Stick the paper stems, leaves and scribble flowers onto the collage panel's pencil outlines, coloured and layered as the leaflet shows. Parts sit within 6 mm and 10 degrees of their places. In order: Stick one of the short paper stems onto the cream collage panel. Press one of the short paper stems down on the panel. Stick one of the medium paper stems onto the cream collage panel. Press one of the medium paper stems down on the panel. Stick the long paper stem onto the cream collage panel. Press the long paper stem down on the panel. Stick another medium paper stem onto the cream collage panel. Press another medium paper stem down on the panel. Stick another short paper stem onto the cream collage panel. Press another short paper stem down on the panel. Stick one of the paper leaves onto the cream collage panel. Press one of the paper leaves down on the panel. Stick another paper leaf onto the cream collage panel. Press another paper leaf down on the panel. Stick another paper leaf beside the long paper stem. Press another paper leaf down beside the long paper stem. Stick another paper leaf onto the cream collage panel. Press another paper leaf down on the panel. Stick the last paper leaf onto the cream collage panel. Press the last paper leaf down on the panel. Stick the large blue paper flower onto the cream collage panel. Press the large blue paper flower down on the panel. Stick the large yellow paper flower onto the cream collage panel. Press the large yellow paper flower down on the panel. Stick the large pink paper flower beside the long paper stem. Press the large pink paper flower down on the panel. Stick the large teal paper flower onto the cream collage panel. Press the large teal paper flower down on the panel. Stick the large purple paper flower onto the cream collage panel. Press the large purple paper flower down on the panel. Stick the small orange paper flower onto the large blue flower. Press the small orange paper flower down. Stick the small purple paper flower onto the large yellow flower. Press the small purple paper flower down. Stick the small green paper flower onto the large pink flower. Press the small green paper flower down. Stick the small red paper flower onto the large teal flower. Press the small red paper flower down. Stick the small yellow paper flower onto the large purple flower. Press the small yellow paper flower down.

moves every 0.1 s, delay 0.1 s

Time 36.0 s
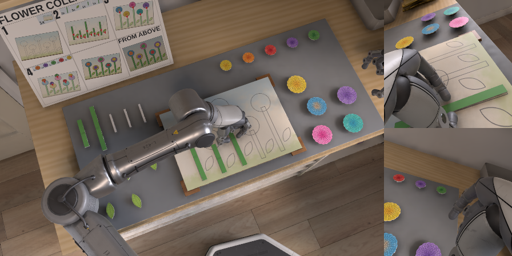C571 R617729359472596495485500599039t513512629i516589630m507547580r489544572e697684275 L529761328512596474410500456010t516469622i518433624m507453575r489456567e431713275

L492496496498500505500t500498499i501504498m500500502r500500502
L490499495498500506500t500499500i500501500m500500501r500500501
L494503496t500499500i500501500
L498505498499500501500t500498500m500500499r500500499
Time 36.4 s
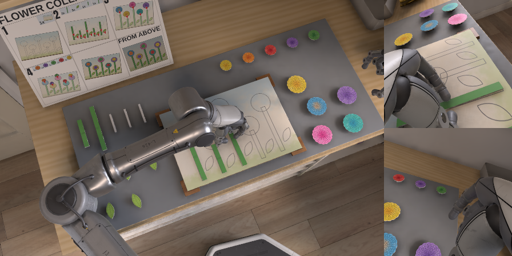C571 R617729359472596495485500599039t513512629i516589630m507547580r489544572e697684275 L526760327508596472410494456007t517467622i519434623m507453579r489456570e431711275

L500505499t500499500i500499500m500500501r500500501
L499505498t500499500i500500501r499500500
Lt500499500i500500501m499500500r500500499
Lm500500498r500500497
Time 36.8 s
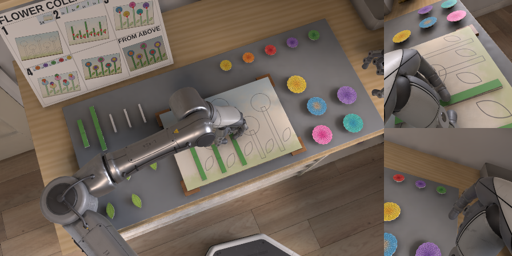C571 R617729359472596495485500599039t513512629i516589630m507547580r489544572e697684275 L526761327507596472410494456006t517466622i519435622m507453580r489457571e431711275

Lm500500497
hold
L498500498i499498502m500500502r500500503
L498495498
L494488499i499497502
